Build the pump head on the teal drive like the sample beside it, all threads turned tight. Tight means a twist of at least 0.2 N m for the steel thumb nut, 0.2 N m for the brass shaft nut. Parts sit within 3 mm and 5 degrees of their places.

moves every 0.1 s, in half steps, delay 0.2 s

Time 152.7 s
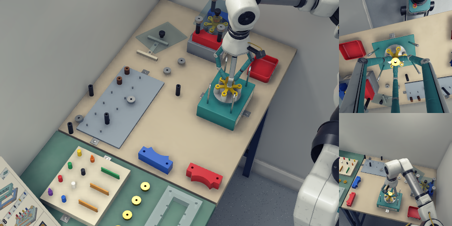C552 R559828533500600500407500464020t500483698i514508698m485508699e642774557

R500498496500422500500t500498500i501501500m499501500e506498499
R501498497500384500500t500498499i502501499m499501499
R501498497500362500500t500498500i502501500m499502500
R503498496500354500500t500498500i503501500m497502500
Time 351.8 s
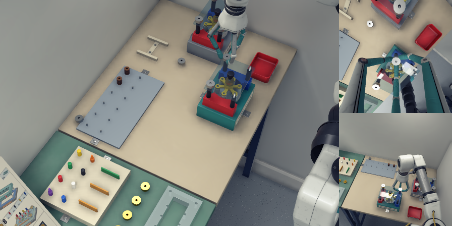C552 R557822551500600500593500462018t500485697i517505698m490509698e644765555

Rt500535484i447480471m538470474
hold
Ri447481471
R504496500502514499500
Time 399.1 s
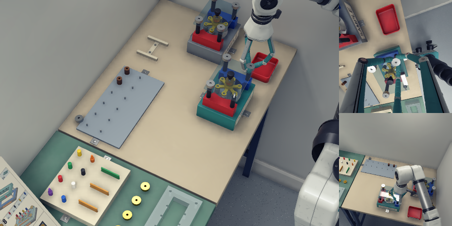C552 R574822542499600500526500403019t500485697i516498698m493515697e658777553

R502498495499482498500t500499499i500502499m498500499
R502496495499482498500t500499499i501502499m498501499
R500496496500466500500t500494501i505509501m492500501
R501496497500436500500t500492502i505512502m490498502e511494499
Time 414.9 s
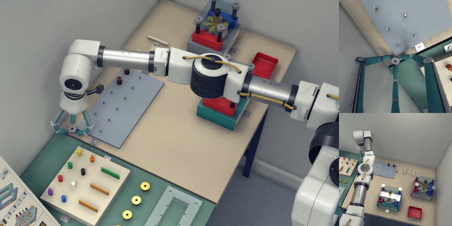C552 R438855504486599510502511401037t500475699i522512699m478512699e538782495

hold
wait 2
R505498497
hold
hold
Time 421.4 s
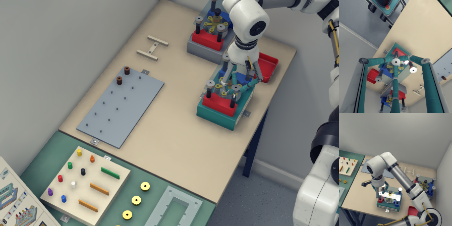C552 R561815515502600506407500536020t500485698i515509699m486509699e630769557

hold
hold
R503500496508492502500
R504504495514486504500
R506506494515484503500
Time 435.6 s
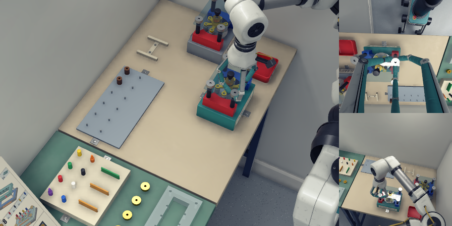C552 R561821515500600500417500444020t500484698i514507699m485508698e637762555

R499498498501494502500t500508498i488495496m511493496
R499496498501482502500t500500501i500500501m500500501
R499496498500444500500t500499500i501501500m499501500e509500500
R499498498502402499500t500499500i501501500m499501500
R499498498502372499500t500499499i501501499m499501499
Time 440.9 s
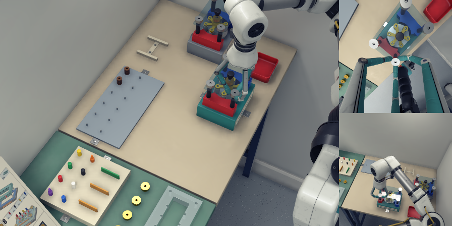C552 R560821515500600500596500473020t500484698i515508698m486509698e636767556

R500496496500646500500t500512496i481495493m517489493
R500498496500646500500t500515495i479493492m519488492
R500496496500646500500i478492491m521487491
R500496496500646500500e510492497
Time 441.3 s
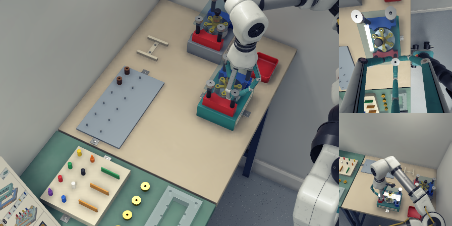C552 R561821515500600500537500407020t500483698i514508698m485508698e637764556

R500496496500646500500i478493492
R500498496502644499500t500509498i485497496m513491495
R498498496500638500500
R499498498500600500500i485497495
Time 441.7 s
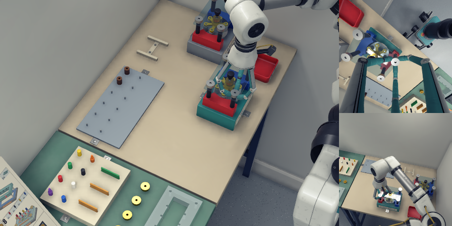C552 R561821515500600500458500409020t500483698i514508698m485508698e637762555

R499498498501558502500t500510497m514491495
Rt500511496i484496494m515491494
hold
Rt500512496i481494493m518489493
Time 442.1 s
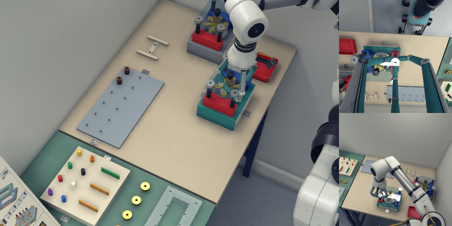C552 R561821515500600500419500442020t500483698i514508698m485508698e638762555

Rt500514495i479493492m520488491
R499496498500496500500t500507498i489496497m510494497
R499496498500490500500t500499500i500501500m500500501
R499496498500462500500i501501500m499500500
R501498497500418500500t500499500i501501500m499501500e506506499
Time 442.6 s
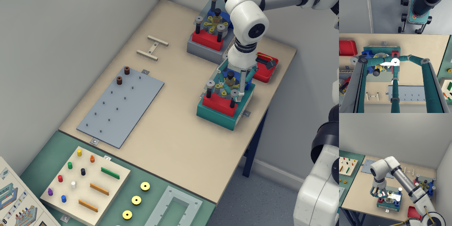C552 R561822515500600500417500445020t500484698i514508698m485508698e638762555

R501498497502378499500t500499500i501501500m498501500
R500498496502356499500t500498500i502501500m498502500
R500498496502348499500t500497500m498502500e500508500
R501498497500344500500t500498500
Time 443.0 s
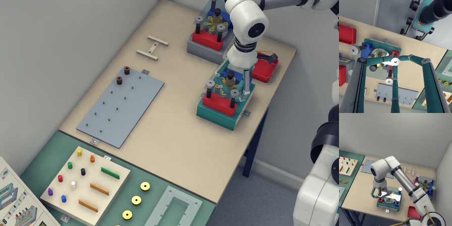C552 R560821515500600500442500419025t500481698i516510699m483509699e638762555

R501498497499344498500t500498500i503501500m498501500
R501498497500342500500t500498501e507510501
R501498497500342500500t500498501i503501501m498501501
R503498496500342500500t500498501i502501501
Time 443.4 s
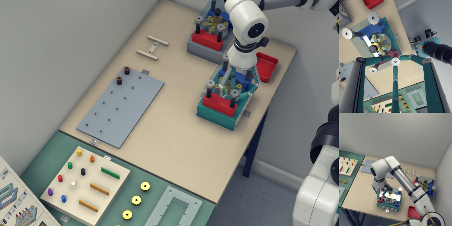C552 R560821515500600500524500403030t500478698i518511699m481511699e637764556

R503498496502344499500
R501498497502344499500e503508501
R500498496500344500500
R500496496500344500500
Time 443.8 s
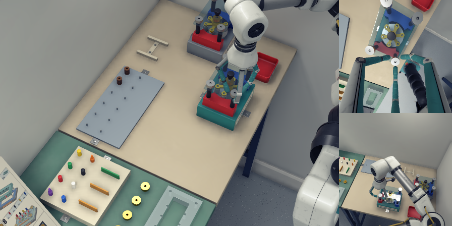C552 R561821515500600500590500456036t500476699i521512700m479512700e637765556

R501498497500344500500
R501498497500344500500e505514502
R501498497500342500500
R501496497500342500500e510508502
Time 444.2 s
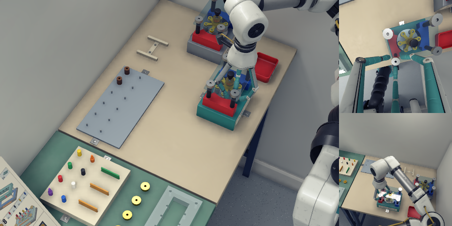C552 R560821514500600500595500531036t500476699i521512700m479512700e636766556

R501498497500342500500
R501498497500344500500
R500498496500344500500e505508502
R500498496500344500500
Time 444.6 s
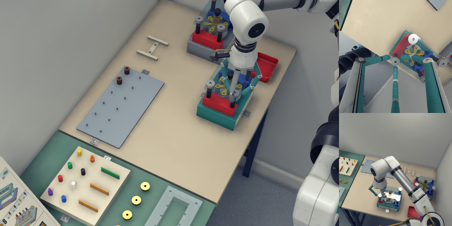C552 R561821515500600500526500596036t500476700i521512700m479512700e636767556

R501498497500370500500
R501498497502416499500
hold
hold
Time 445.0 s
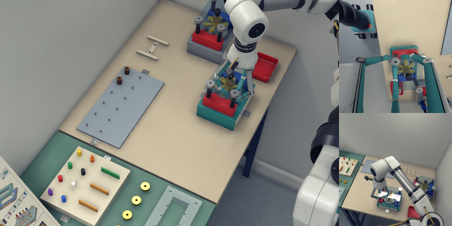C552 R560822514500600500445500584036t500476700i521512700m479512700e635769557

R500498496500496500500
hold
hold
R501496497500506500500t500503500i497499500m503499500
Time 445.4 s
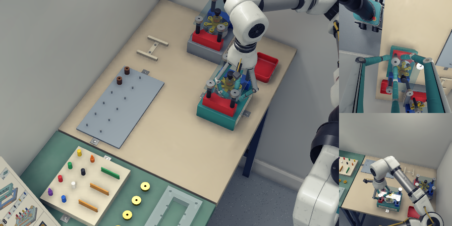C552 R560821515500600501431499573036t500476699i521512700m479512700e635769557

R501496497500512500500t500505500i495497500m505497500
R501496497500522500500t500505500
R501498497500536500500t500501500i499499500m501499500
R501498497500570500500t500506499i493496498m507496498
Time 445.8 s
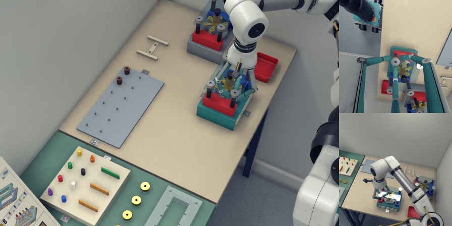C552 R560821515500600500434500575028t500480699i518510700m482510700e635769557

R501498497500606500500t500502500i498499500m502499500e509496500
R501498497500634500500t500505499i493496498m507496498
R501498497500646500500t500511496i483492494m515490494
R501498497500652500500t500517493i476489490m521486490
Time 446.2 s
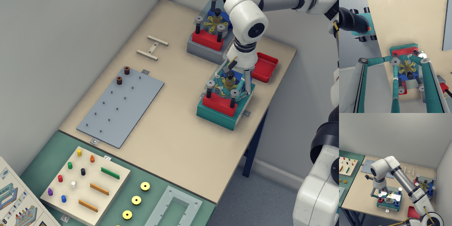C552 R560821515500600500470500595023t500482700i517508700m485510700e635769557

R500498496500652500500t500514495i479492492m518488492
R501498497500654500500
R503498496500654500500t500515495i476491491m521485491
R503498496500654500500t500510497i482495494m515489494
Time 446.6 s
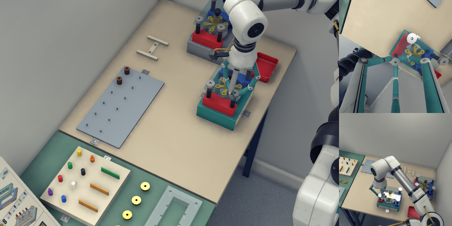C552 R560822515500600500551500586020t500484698i515507699m486509699e635768557

R502498495502652499500e515482494
R502496495502652499500t500512496i481495493m516488493
R500496496502654499500t500514495i478493492m518487492
R500498496501654502500t500516495i476492491m521485491e514490497
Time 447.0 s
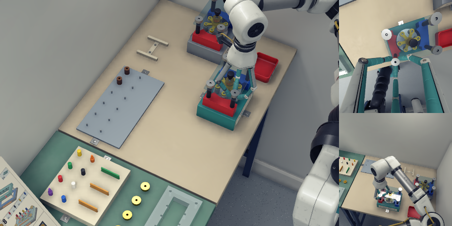C552 R560822515500600500598500518020t500484698i515507699m486509699e636768556

R500498496501654502500t500516494i475491490m522485490
R500496496501652502500m522484490
R500498496500652500500
R500498496500654500500e508496498
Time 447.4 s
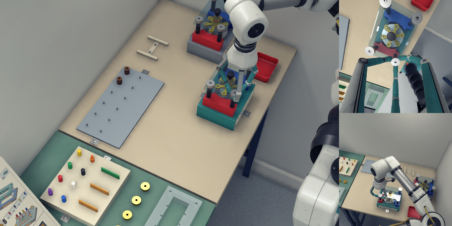C552 R560822515500600500584500446020t500484698i515507699m486509699e637764556

R500498496500654500500
R500496496500654500500t500516495i475492491
R500496496500654500500t500513496i478495492m519486492e512492498
R498498496500654500500t500515495i476493491m521485490
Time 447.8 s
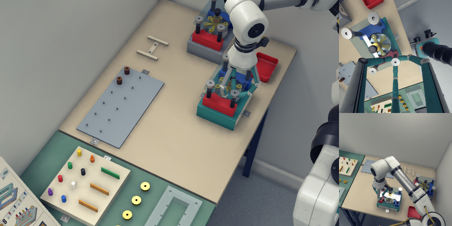C552 R561822515500600500503500400020t500484698i514507699m486508699e637763556

R498498496500646500500t500516495i475492491m523485490
R499498498500606500500
Ri476491491m523486490
hold
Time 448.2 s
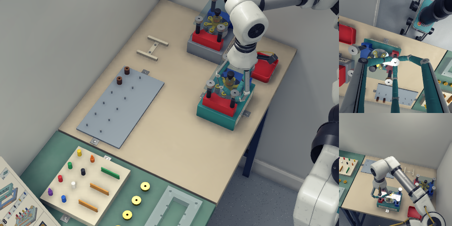C552 R561822514500600500435500424020t500484698i514508699m485507699e638762555

hold
hold
hold
R499498498502494499500t500508498i488496496m512493496
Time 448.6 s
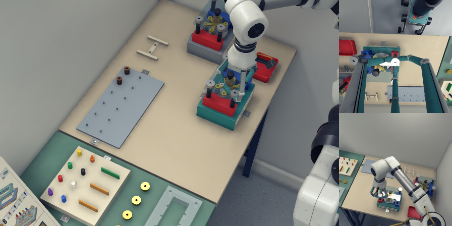C552 R561822514500600500418500443020t500484698i514508699m485508699e638762555

R499498498502482499500t500501500i500500501m500500501
R499498498500442500500t500499500i501500500m499500500
R499498498500398500500t500499500i501501500m499501500e510506502
R501498497500366500500t500498499i501501499m499501499
R501498497500352500500t500498500i502501500m498502500
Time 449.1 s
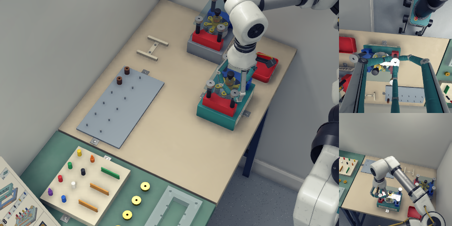C552 R561822514500600500424500435023t500482699i515509700m483508700e637762555

R502498495500348500500t500495500i506503500m496503500
R501498497500346500500t500496501i505502500m496503500e508512502
R501498497500346500500t500497501
R501496497500346500500i501501500
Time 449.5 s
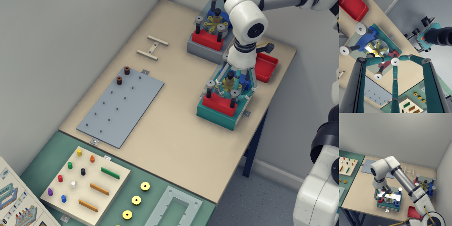C552 R560822514500600500491500400029t500479699i518510699m481510699e637763556

R501496497500346500500t500499500
R501498497500346500500e508510502
R501498497501346502500
R500498496501346502500
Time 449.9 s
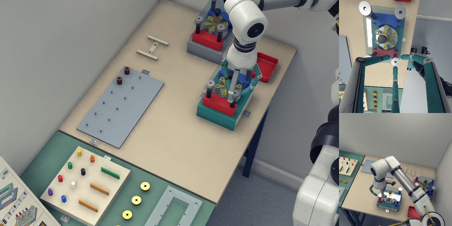C552 R560822515500600500561500421036t500476699i521512699m478512699e637765556

R500498496500346500500
R501498497500346500500e504510500
R501498497500346500500
R501496497500344500500
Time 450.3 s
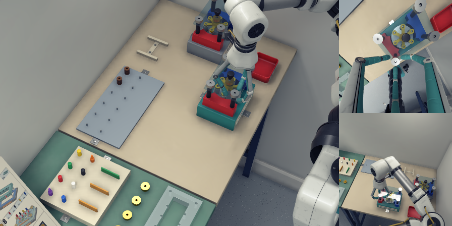C552 R560822515500600500600500506037t500475699i521513699m478512699e636766556

R501498497500344500500e505512502
R501498497500346500500
R501498497500346500500
R500496496500346500500e505508502
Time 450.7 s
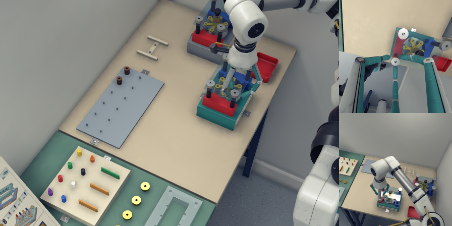C552 R561822515500600500568500573037t500475699i521513699m478512699e636767556

R500498496500346500500
R500498496500354500500
R501498497500394500500
R501498497500440500500
